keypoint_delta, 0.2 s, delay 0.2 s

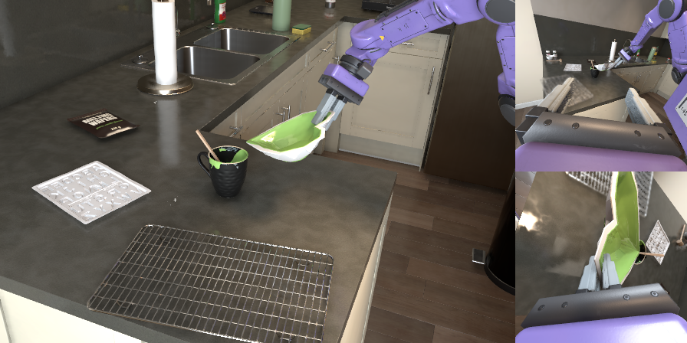R 161 455 1069, -47 82 -34, -84 -53 -13, 12. L 411 335 546, -62 7 79, 79 6 61, 94. Camera 645, 2 48 88, 100 -4 0

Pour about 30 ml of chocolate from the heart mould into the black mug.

R437465523547504479549520483 L500500500
